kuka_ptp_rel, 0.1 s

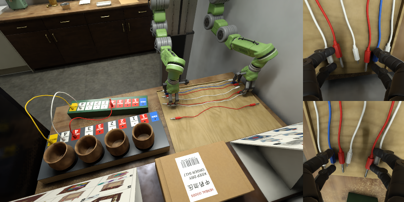R joints 3 1 63 43 64 -154 61, 518 -224 895, -14 0 -99, 99 0 -14, 77, tips 19 -46 147, 18 46 146, -18 42 146, -18 -46 147. L joints 5 0 72 31 56 -144 52, 519 236 895, -14 0 -99, -99 -1 14, 74, tips 19 46 147, 18 -44 146, -18 -43 147, -18 46 147. Torso joints 714. Base. Camera 1095 -420 1544, -66 9 -75, 18 98 -4

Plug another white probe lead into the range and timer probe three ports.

R: PTP_REL {A1 0.01, A2 2.72, A3 -2.34, A4 -0.86, A5 -0.92, A6 1.09, A7 -0.93}
R: GRIP(76.6)
L: PTP_REL {A1 -0.12, A2 2.68, A3 -2.04, A4 -1.05, A5 -0.55, A6 0.73, A7 -0.43}
L: GRIP(76.4)
